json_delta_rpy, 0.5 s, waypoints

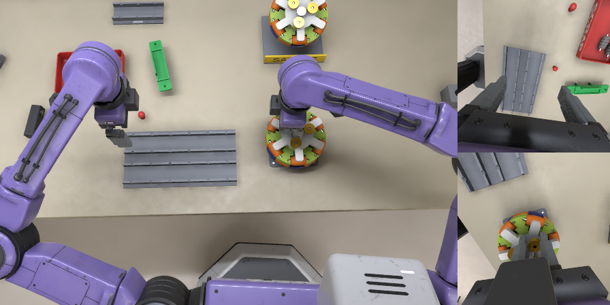R 476 15 99, 0 0 -100, 100 -1 0, 24. L 437 361 177, 0 0 -100, 100 8 0, 94. Base. Camera 142 132 963, 29 1 -96, 5 -100 0

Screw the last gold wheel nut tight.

{"right": {"position": {"x": 8.0, "y": -5.3, "z": -0.3}, "rotation": {"roll": 0.0, "pitch": 0.1, "yaw": -68.7}, "grip": 0.22}, "left": {"position": {"x": 0.3, "y": -0.3, "z": 0.0}}, "base": {"forward": -0.2, "left": 0.0, "turn_left": 0.0}}
